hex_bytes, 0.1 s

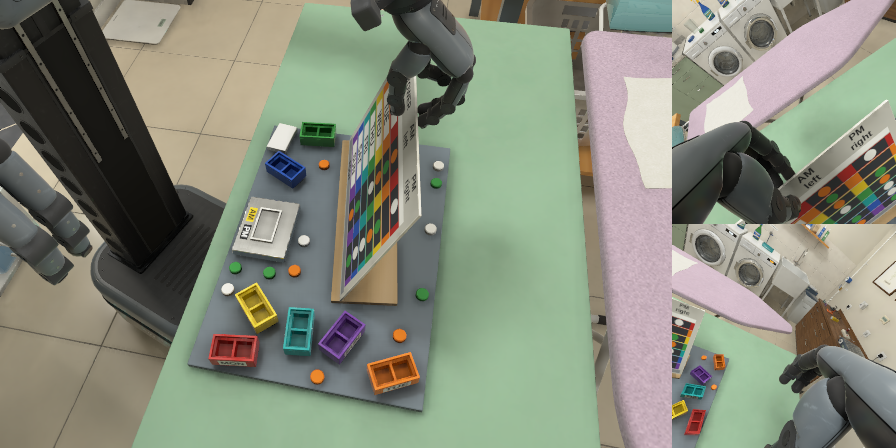R -225 286 195, 0 100 0, 86 0 -52, 79, tips 17 -2 124, 28 93 125, 6 94 125, -13 40 67. L 81 438 454, -27 96 3, -96 -27 10, 16, tips 17 -30 124, 25 -62 125, 6 -63 125, -13 -41 67. Base. Camera 674, -2 83 55, 100 2 0

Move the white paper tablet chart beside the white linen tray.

8008008008008008003948018158018017E98028007E88008008008008018058757E78097F7ED78007F38007FE81C801800812800800800800800800800
